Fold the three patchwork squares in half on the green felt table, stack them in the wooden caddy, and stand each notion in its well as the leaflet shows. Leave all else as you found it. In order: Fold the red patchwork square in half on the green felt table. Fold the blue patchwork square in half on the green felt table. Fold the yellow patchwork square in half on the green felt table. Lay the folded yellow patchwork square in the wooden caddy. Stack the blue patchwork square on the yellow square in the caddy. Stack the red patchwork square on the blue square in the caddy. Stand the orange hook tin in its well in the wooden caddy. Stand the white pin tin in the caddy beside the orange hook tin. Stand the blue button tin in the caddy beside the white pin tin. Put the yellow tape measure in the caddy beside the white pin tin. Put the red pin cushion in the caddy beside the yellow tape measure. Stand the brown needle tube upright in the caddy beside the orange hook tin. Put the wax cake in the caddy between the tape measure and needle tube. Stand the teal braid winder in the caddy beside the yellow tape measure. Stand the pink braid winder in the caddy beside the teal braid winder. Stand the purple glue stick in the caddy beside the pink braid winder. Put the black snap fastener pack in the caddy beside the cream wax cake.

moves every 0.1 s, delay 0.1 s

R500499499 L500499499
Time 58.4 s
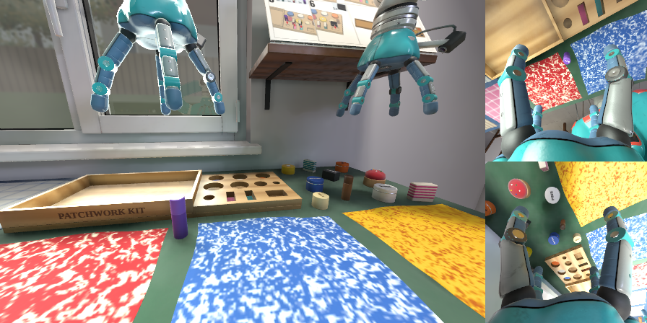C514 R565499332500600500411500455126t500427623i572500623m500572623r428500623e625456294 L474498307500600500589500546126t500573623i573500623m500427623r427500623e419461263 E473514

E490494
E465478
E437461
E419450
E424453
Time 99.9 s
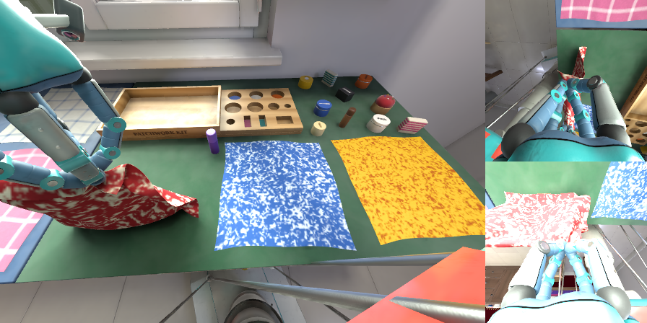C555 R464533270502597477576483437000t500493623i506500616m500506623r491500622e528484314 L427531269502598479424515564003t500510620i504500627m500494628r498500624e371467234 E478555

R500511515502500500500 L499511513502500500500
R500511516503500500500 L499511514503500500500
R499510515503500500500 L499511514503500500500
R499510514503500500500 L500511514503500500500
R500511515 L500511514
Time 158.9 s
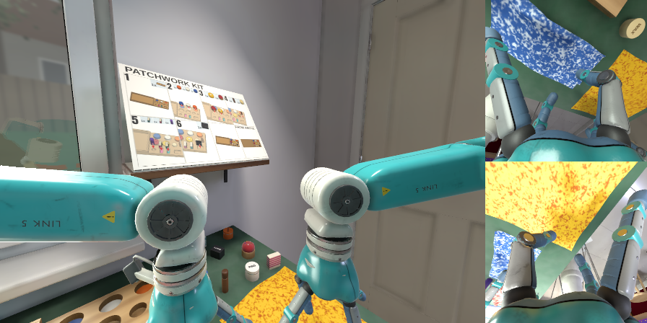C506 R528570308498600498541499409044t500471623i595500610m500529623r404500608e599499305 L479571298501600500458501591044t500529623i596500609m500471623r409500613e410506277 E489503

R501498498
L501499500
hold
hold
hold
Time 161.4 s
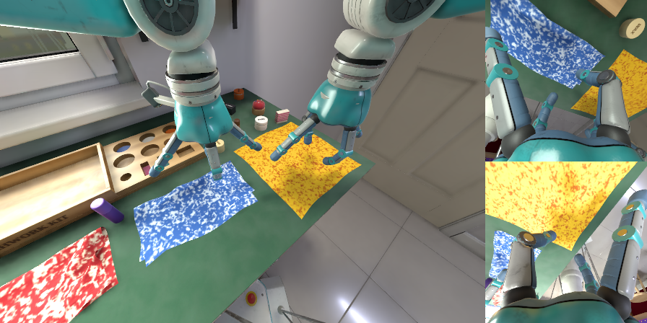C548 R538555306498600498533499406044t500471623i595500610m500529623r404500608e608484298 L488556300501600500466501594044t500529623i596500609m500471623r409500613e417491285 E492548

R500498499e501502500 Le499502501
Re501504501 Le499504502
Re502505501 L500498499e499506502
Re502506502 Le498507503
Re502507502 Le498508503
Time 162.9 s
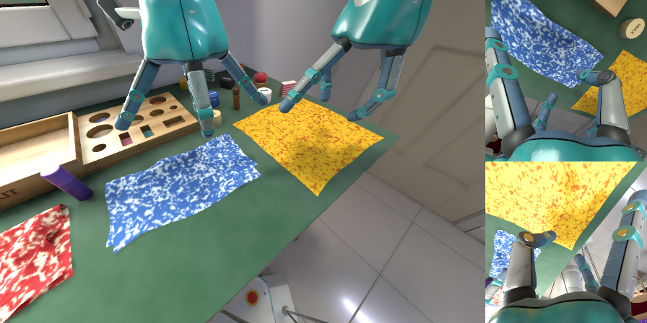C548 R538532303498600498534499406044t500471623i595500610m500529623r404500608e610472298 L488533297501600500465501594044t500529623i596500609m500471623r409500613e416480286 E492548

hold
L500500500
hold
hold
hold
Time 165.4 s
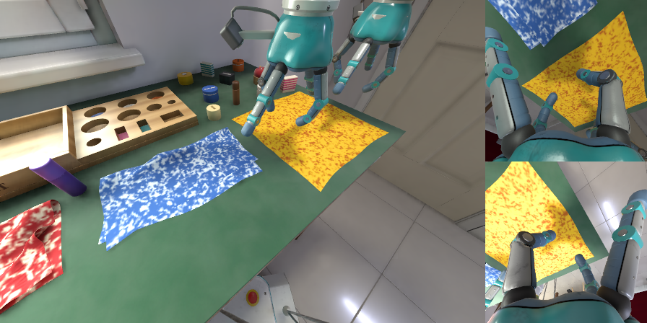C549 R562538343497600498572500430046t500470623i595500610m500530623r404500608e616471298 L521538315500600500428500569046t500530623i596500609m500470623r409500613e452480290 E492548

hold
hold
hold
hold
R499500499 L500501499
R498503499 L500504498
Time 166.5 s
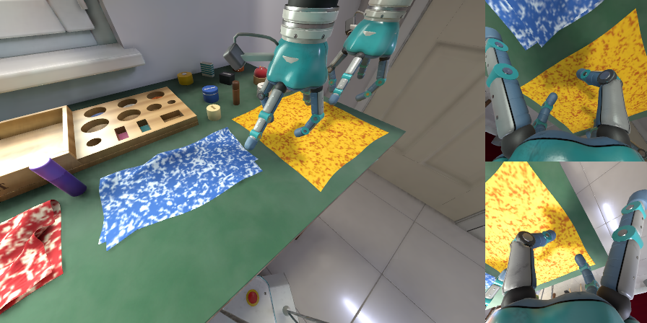C549 R561543344497600498573501432046t500470623i595500610m500530623r404500608e615474298 L521543314500600500426500568046t500530623i596500609m500470623r409500613e453483290 E492548

R499509499500500500500 L500510499
R500509499 L500509499
R500508499 L500508499
R500506499 L500506499
R500504499 L500505499
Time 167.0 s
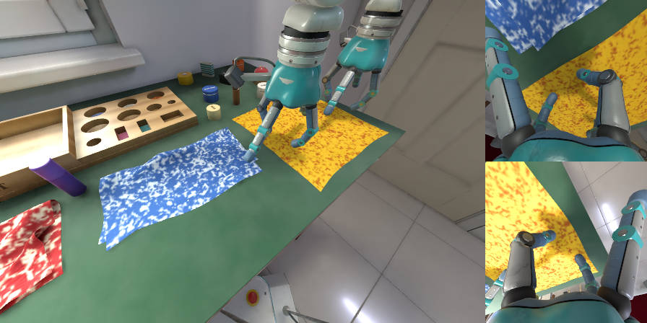C549 R561549344498600498574500432046t500470623i595500610m500530623r404500608e614477299 L521549314500600500426500568046t500530623i596500609m500470623r409500613e453486289 E492548

hold
hold
hold
R500500500 L500499499
R500501500 L500500499
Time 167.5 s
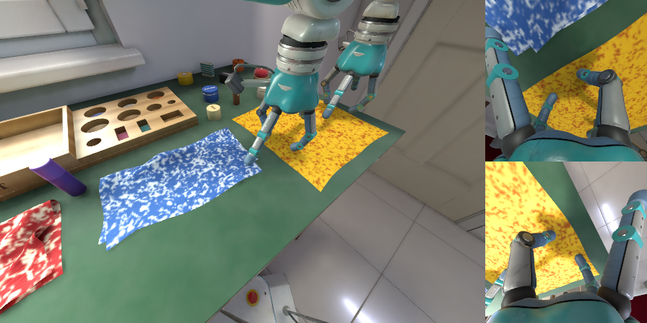C549 R561550344498600498574501432046t500470623i595500610m500530623r404500608e614478299 L521551314500600500426500568046t500530623i596500609m500470623r409500613e453486288 E492548

R500502499 L500502499
R500502499 L500502499
R500502499 L500502499
R500502499 L500501499
R500502499 L500502499
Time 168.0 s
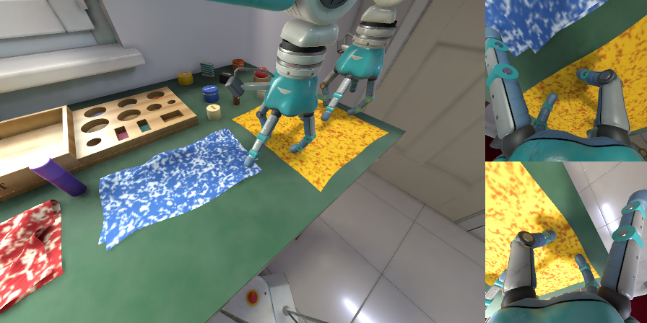C549 R561552344498600499574501432046t500470623i595500610m500530623r404500608e614478299 L521552314500600500426500568046t500530623i596500609m500471623r409500613e454487288 E492548

R500502499
Lm500499501
hold
hold
R500501499 Lm500498501
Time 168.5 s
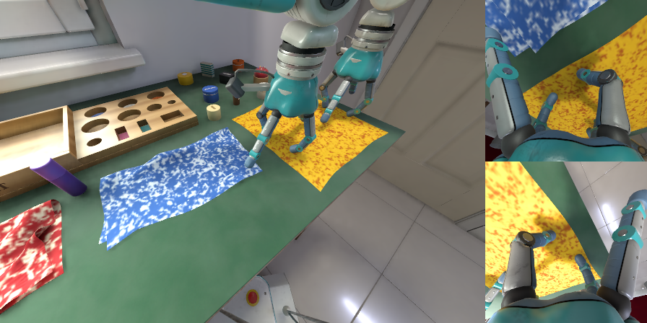C549 R561553344498600499574501432046t500471623i595500610m500530623r404500608e613479299 L521552314500600500426500568046t500530623i596500609m500471622r409500613e454487288 E492548

hold
R500502499t500499500
Lm500498502
hold
Lm500497502
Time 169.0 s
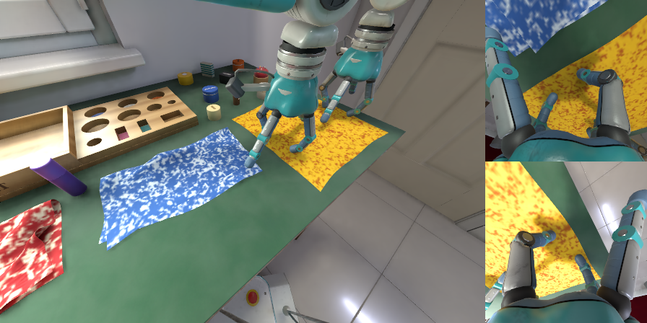C549 R561553344498600499574501432046t500470623i595500610m500530623r404500608e613479299 L521552314500600501426500568046t500530623i596500609m500471623r409500613e454487288 E492548

hold
hold
Rt500504500m500496500 Lt500495500m500504501r495500495
Lm500504500
Rt500505500 Lt500495500m500505500
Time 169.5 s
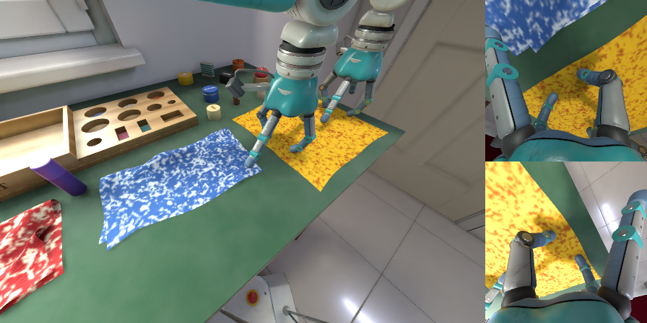C549 R561553344498600499574501432046t500471623i595500610m500530623r404500608e613479299 L521552314501600500426500568044t500529623i596500609m500472623r409500613e454487288 E492548

Rt500505500m500495500 Lt500495500m500505500
Rt500505500 Lt500495500m500501500
Rt500505500m500495500 Lt500495500
Rt500505500m500495500 L498501501t500495500
Rt500505500m500495500 Lt500495500
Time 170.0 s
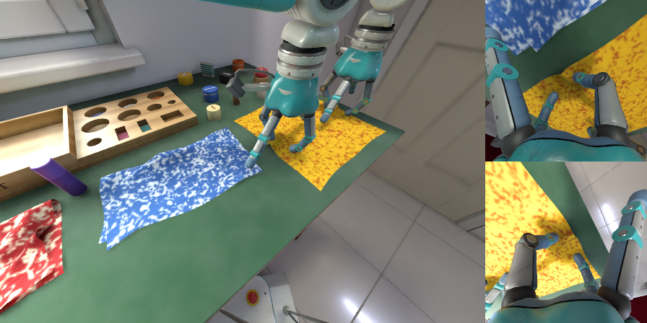C549 R560553344498600499574501432036t500476623i595500610m500526623r404500608e613479299 L521552314501600500426500568035t500522623i596500609m500473623r408500612e454487288 E492548

Rt500506500m500495500 L499502500t500495500m500501500
Rt500506500m500495500 Lt500495500
Rt500506500m500495500 Lt500495500m500501500
Rt500501499m500495500 L500502500t500494500
Rm500495500 Lt500494500
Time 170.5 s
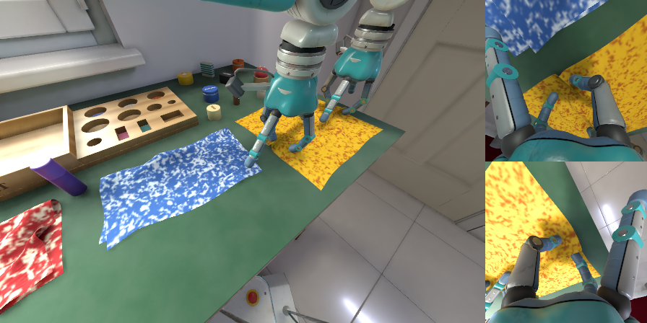C549 R560553344497600499574501433024t500482624i595500610m500520623r404500608e613479299 L521552314500600501426500568030t500516624i596500609m500472623r408500612e454487288 E492548

R502503498m500495500 Lt500498500
Rm500495500 Lt500486492i499500501m500521492r497500498
R500502500t500506497i501500499m500491496r500500501 Lt500475481i496500503m500538477r499500500
Rt500520489i499500501m500473482r503500503 Lt500469472i494500505m500544463r503500502
Rt500530478i496500503m500463465r505500504 Lt500479481m500531473r506500505
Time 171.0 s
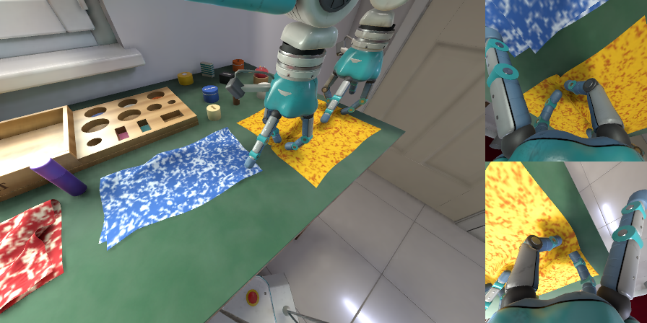C549 R561553344498600499574500432017t500483622i595500610m500514623r403500608e613479299 L521553314500600501426500568000t500501617i595500610m500488617r406500611e454487288 E492548

Rt500527479i494500505m500467466r507500506 Li495500504r506500504
R500500499t500523481i494500505m500470470r507500505 L500501499i495500504r503500502
R500501499i495500504r505500504 Lt500478480i494500504m500532472r502500501
R500502499t500523481i495500503 Lt500477479i495500504r504500503
R501503499m500470469r504500503 Lt500476479m500533471r505500503
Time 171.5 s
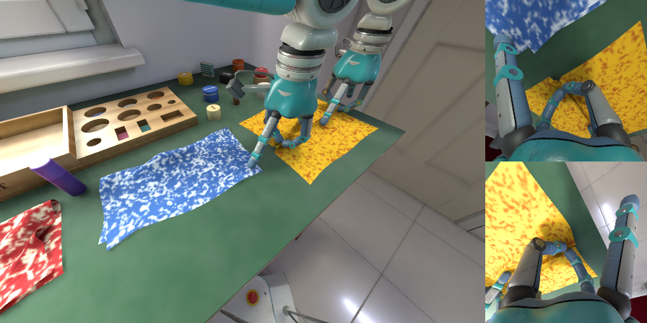C549 R560554344498600499574501432000t500492618i588500615m500504617r413500616e613480299 L521553314500600501426500568000t500500618i587500616m500489617r414500617e454487288 E492548

Rt500524480i498500501m500469469r502500501 Li497500502
R501502499i495500503 Lt500476478i498500501m500534470r501500500
Ri494500503 Lt500476477i499500500m500534468r501500500
Li499500500m500535468r502500501
Ri496500502 Lt500476476i498500501m500535467r504500502
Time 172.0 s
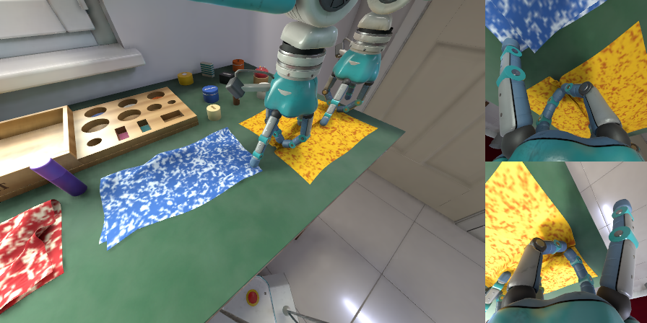C549 R560554344498600499574501432000t500492619i582500619m500504617r418500619e613480299 L521553314500600501426500567000t500499619i582500619m500488619r419500619e454487288 E492548

Ri496500502r497500498 L499502499i496500502r504500502
Li496500502
L500502499r502500501
Li497500501r502500501
Rt500524479 Li497500501
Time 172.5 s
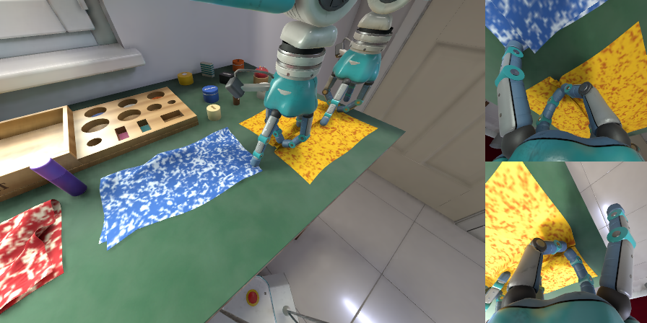C549 R560554344498600499574501432000t500492619i576500622m500504617r419500620e613480299 L521552314500600501426500567000t500498619i579500621m500488619r423500621e454487288 E492548

hold
hold
R501498499499500499500 L500498499499500500500
R501494499 L500493499
R500489499499500499500m500469468 L500489499499500499500
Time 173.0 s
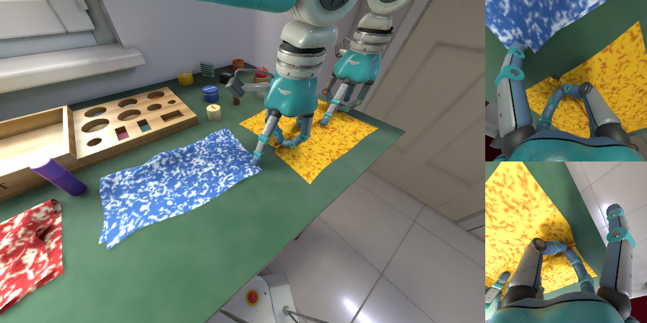C549 R560554344498600498574500433000t500492619i576500622m500504617r418500620e613479299 L521552314500600500426500567000t500497618i576500622m500489619r424500622e454487288 E492548

R501485498499500498500t500525479 L501486498499500499500m500535466
R501483497498500498500 L502485497498500499500
R501483496498500499500 L502484497498500498500
R502482496498500499500m500468467 L502483496498500498500
R503481496498500499500 L503482496t500480480r501500500
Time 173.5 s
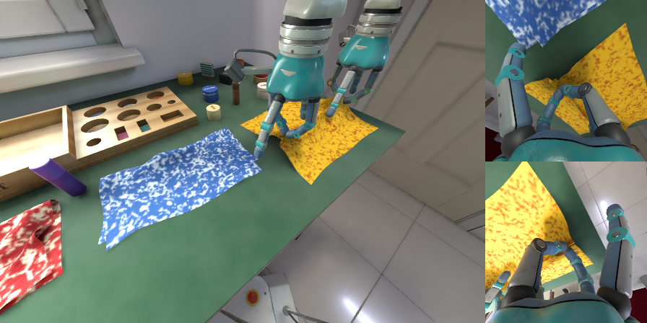C549 R561547343501600496574497433000t500492619i576500622m500504618r418500620e613476299 L521546313502600497426504567000t500495616i576500622m500490619r424500622e452484289 E492548

R503481495498500499500t500525478 L504482495498500499500
R503484495498500499500m500468466 L504485495t500508507i521500487m500499503r479500486
R501491497499500499500 Lt500509507
L500497499m500500503r482500488
L500499499m500503501
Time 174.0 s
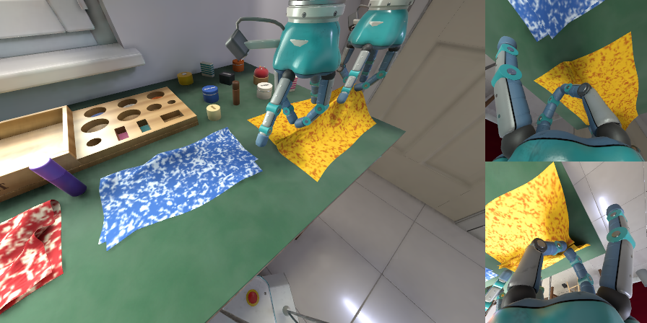C549 R562539341503600493574493433000t500492620i576500622m500504618r418500619e615472299 L523538311504600495426507567000t500499621i590500614m500488622r411500614e452481290 E492548

Lt500501501m500505500
R500498499 L501499500t500513501m500497500
L501499502501500500500t500521500m500487499
L501500503502501500500t500524500m500481500
L501502504502501501500
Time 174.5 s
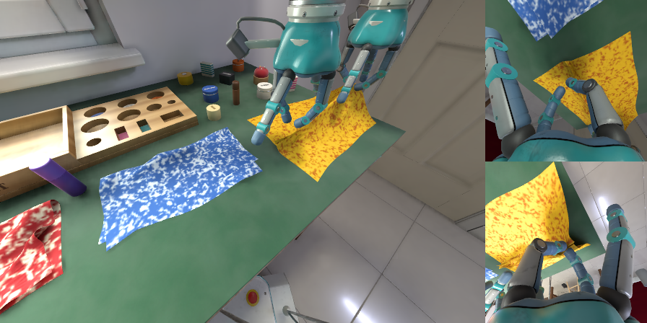C549 R562539341503600493574493433000t500492620i576500622m500504618r418500619e615472299 L523538312504600495426506567012t500513624i596500609m500487623r403500608e453481290 E492548

L501503504502501501500t500508500
L501505503502501501500
L500506502502501500500
L500507501502501500500
L500508500502501500500
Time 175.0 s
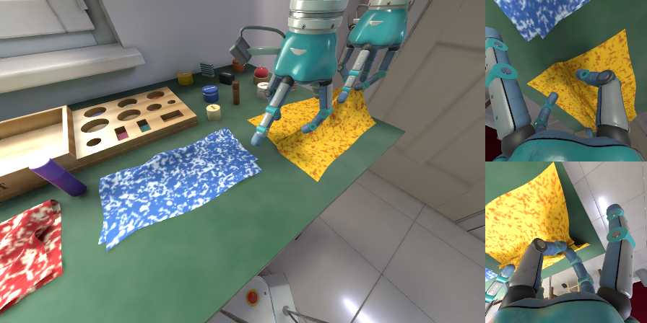C549 R562539341503600493574493433000t500492620i576500622m500504618r418500619e615472299 L523541314503600498428503569044t500529623i596500609m500472623r403500608e454481289 E492548

L501508499502501501500
L501508500
L500508500501500500500
L500508499501500500500
L500507499
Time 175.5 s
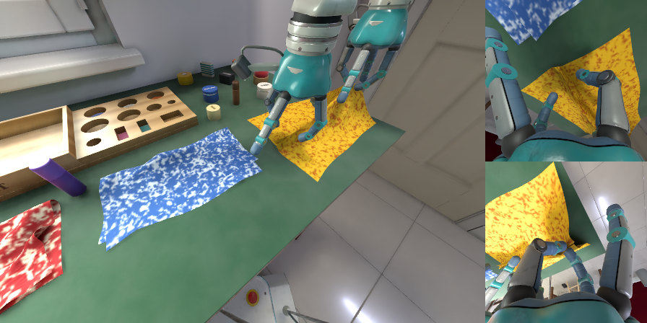C549 R562539341503600493574493433000t500492620i576500622m500504618r418500619e615472299 L524546315502600501429501570044t500529623i596500609m500471623r403500608e455484289 E492548

L500506499
L500506500
L500506500
L500505499
hold
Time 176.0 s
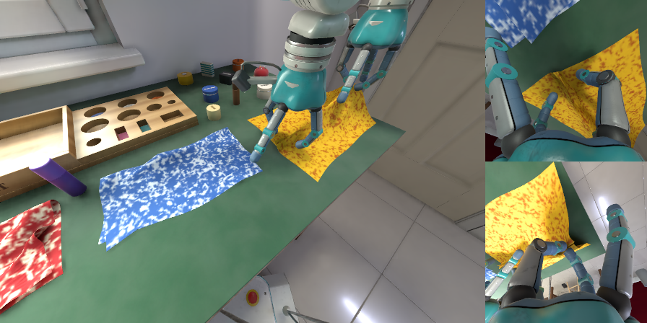C549 R562539341503600493574493433000t500492620i576500622m500504618r417500619e615472299 L524550315502600502428500570044t500529623i596500609m500471623r403500608e456486288 E492548

L500500499
hold
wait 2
L500499499
L500500499
L500501499
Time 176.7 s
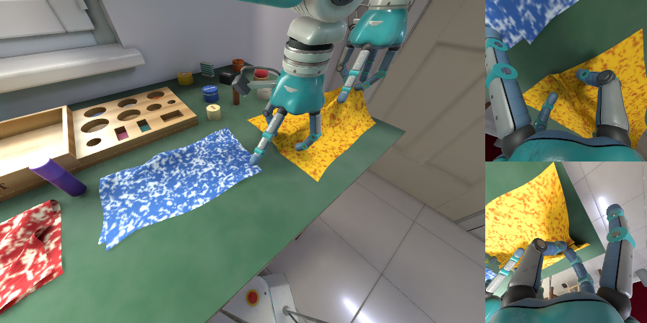C549 R562539341503600493574493433000t500492620i576500622m500504618r417500619e615472299 L524552315502600502429500570044t500529623i596500609m500471623r403500608e456486288 E492548

hold
L500500499
L500501500
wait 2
Lt500495500m500505500
hold
Lt500494500
